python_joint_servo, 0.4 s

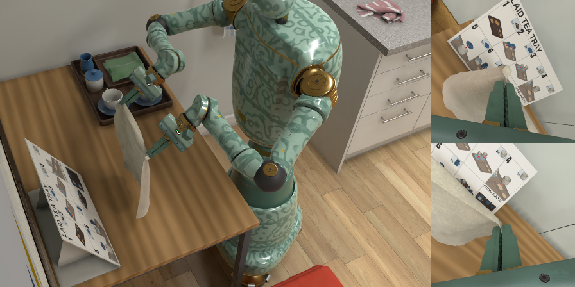R joints 67 35 -70 122 55 -111 -128, 539 -128 1088, 82 0 -58, 48 -55 68, 2. L joints 73 35 -76 121 55 -108 -23, 544 118 1092, 82 0 -57, 40 -71 58, 2. Torso joints 383. Base. Camera 939 1129 2301, -36 -58 -73, -88 46 6
right.servo_j([1.178, 0.617, -1.223, 2.132, 0.957, -1.937, -2.229])
right.gripper.move(0.002)
left.servo_j([1.280, 0.612, -1.329, 2.106, 0.966, -1.886, -0.395])
left.gripper.move(0.002)
torso.move(0.383)
base.move(0.000, 0.000, 0.000)

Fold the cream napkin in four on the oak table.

right.gripper.move(0.005)
left.gripper.move(0.005)
